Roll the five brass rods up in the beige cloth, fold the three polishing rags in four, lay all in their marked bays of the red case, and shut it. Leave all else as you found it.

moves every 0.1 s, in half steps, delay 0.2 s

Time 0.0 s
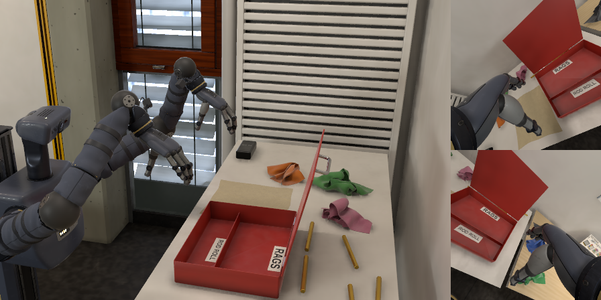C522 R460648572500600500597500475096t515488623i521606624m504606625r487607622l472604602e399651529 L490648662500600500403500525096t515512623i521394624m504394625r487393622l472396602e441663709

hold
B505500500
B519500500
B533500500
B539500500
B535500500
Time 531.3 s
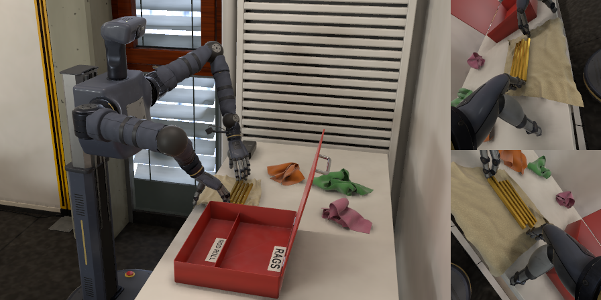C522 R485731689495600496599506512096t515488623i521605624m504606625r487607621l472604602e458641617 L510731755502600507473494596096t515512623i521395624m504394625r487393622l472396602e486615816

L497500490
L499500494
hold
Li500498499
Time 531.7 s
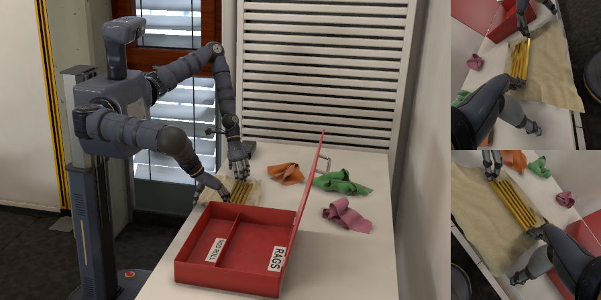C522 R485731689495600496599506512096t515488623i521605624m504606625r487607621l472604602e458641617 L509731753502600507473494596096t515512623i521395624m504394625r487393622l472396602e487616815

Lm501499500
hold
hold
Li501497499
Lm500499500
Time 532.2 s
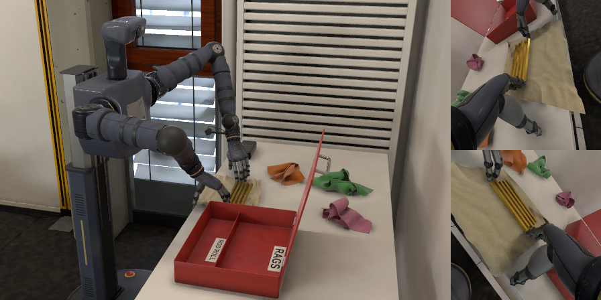C522 R485731689495600496599506512096t515488623i521605624m504606625r487607621l472604602e458641617 L509731753502600507473494596096t515512623i521395624m504394625r487393622l472396602e487616815

Ri501501499
Li501498499
Ri501502499 Li501499499m500499500
Ri501504499 Li500501500
Ri501506498 Li500503501
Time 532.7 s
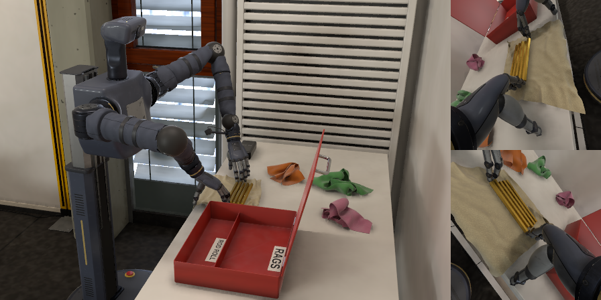C522 R485731689495600496599506512096t515488623i521603625m504606625r487607621l472604602e458641617 L509731753502600507473494596096t515512623i521394624m504394625r487393622l472396602e487616815

Li500503501
Li500504501
Ri500503499 Li500499500
Li500497500
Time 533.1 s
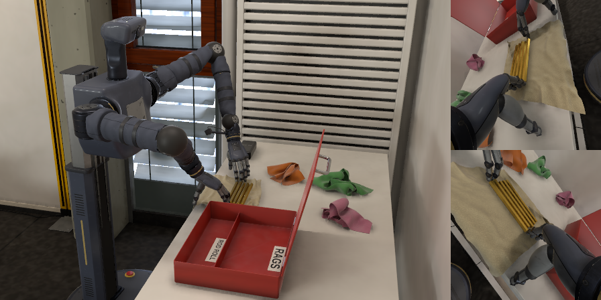C522 R485731689495600496599506512096t515488623i521607624m504606625r487607621l472604602e458641617 L509731753502600507473494596096t515512623i521398625m504394625r487393622l472396602e487616815

Ri500501500 Li500496499m501499500
Li500496499
Ri501500500
Ri500499500
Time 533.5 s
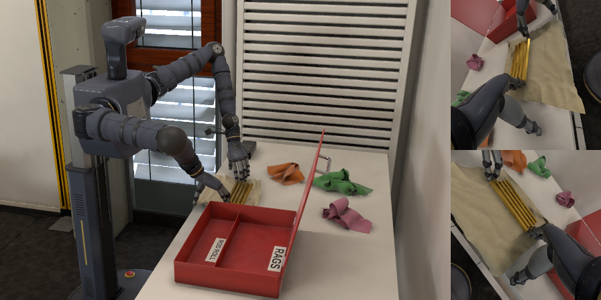C522 R485731689495600496599506512096t515488623i521608623m504606625r487607621l472604602e458641617 L509731753502600507474494596096t515512623i521397625m504393625r487393622l472396602e487616815

hold
Ri500499500 Li500497499
Li500497499
hold
Ri501500500 Li501497499m499500500
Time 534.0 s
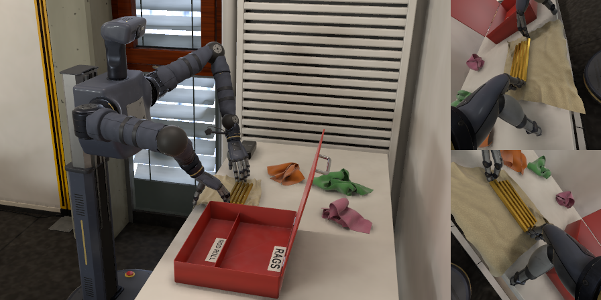C522 R485731689495600496599506512096t515488623i521606624m504606625r487607621l472604602e458641617 L509731753502600507473494596096t515512623i521395625m505393625r487393622l472396602e487616815

Li501497499
hold
Li501497499
Ri501499500
Ri501498501 Li501496499
Ri501496501
Ri501494502
hold
Ri501495502
Ri501496501
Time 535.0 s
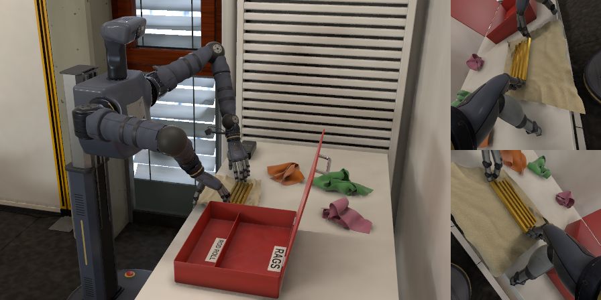C522 R485731689495600496599506512096t515488623i521601625m504606625r487607621l472604602e458641617 L509731753502600507473494596096t515512623i521394624m504393625r487393622l472396602e487616815

Ri500503499
Ri499508498 Li500497499
Ri499509498
R500500500i500507498
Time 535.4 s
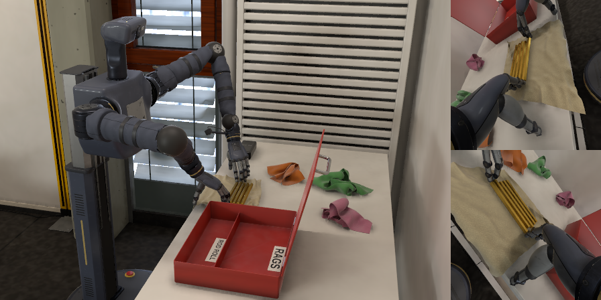C522 R485731689495600496599506512096t515488623i522597626m504606625r487607621l472604602e458641617 L509731753502600507474494596096t515512623i521394624m504393625r487393622l472396602e487616815

Ri501505498
hold
Ri501505498 Li500498499
L499500498
Ri502506498
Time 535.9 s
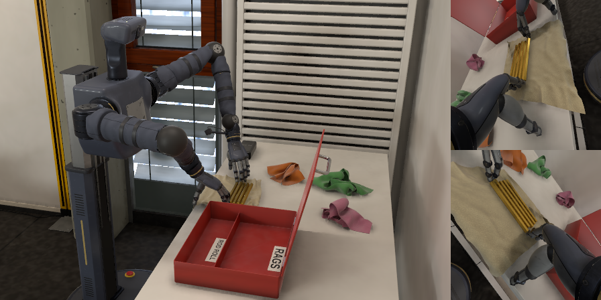C522 R485731689495600496599506512096t515488623i520603625m504606625r487607621l472604602e458641617 L509731753502600507474494596096t515512623i521393624m504393625r487393622l472396602e487616815

R501500502i502506498 L499500498
L498498497
R501496502 L498496497m501500500
R499492503i503504498 L499492498
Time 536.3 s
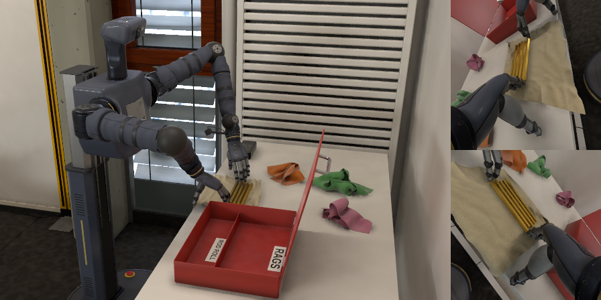C522 R485731689495600496599506512096t515488623i520606624m504606625r487607621l472604602e458641617 L509731753502600507473494596096t515512623i520395624m503393626r487393622l472396602e487616815

R501488502 L499488498
R501484502i503503499 L499484498i502496498
R499482503 L499484498
R498484501i501503499 L500486500i501499500
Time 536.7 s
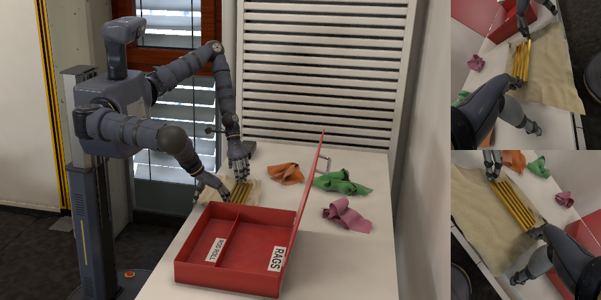C522 R485729689495600496599506511096t515488623i521605624m504606625r487607621l472604602e458640617 L509729753502600507473494596096t515512623i520395624m504394626r487393622l472396602e487614815

R502490499i499498501 L500490500i500502501
R502496499i498497501
Li499502501
hold
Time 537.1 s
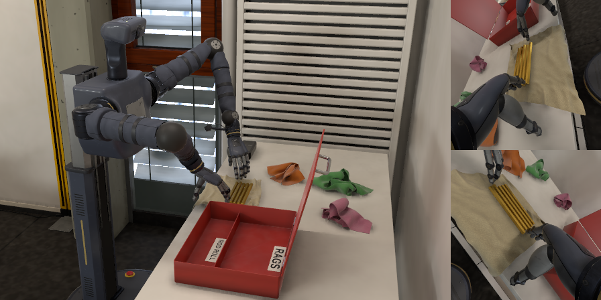C522 R485727689495600496599506512096t515488623i522608623m504606625r487607621l472604602e458638617 L509726752502600507474494596096t515512623i522393624m504393626r487393622l472396602e486611814

hold
hold
hold
hold
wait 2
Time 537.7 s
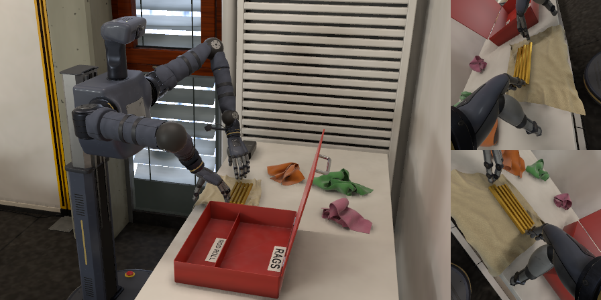C522 R485727689495600496599506512096t515488623i521606624m504606625r487607621l472604602e458638617 L509726752502600507474494596096t515512623i521394624m504393626r487393622l472396602e486611814

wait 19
R498502497 L500502504
R498504492 L502504508
R498508492 L502508508
R499510494 L501512506
R500514496 L502514503
R500514500 L503514501
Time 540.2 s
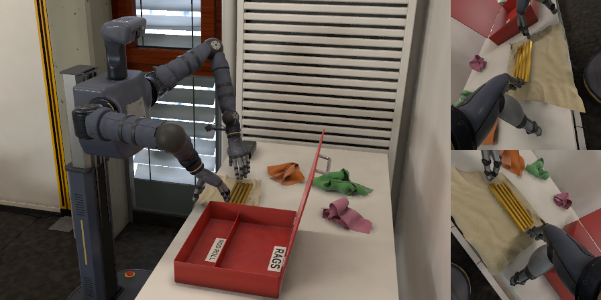C522 R485728688495600496599506512096t515488623i521606624m504606625r487607621l472604602e458639616 L509727754502600507474494596096t515512623i521394624m504393626r487393622l472396602e486612814

R500512500 L500514500
R500510500 L500510500
hold
hold
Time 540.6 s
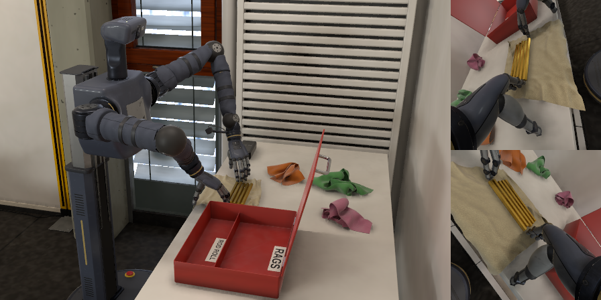C522 R485730688495600496599506512096t515488623i521606624m504606625r487607621l472604602e458641616 L509730754502600507474494596096t515512623i521394624m504393626r487393622l472396602e487615815

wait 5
R500500500 L499500498
R501500502 L498500497
R501500506 L499500494
R502500508 L498500492
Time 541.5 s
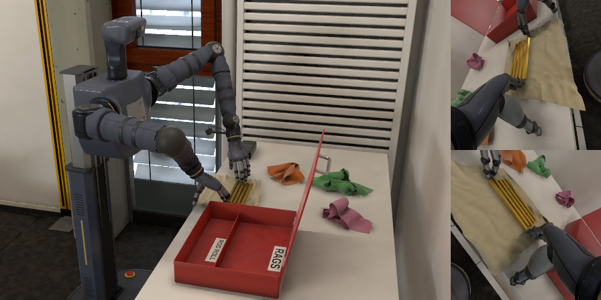C522 R485731688495600496599506512096t515488623i521606624m504606625r487607621l472604602e458641616 L509731754502600507474494596096t515512623i521394624m504393626r487393622l472396602e487616815

R501500506 L498500492
R501500506 L498500492
R501500506i501500500 L498500492
R501500506 L498500492i501497499
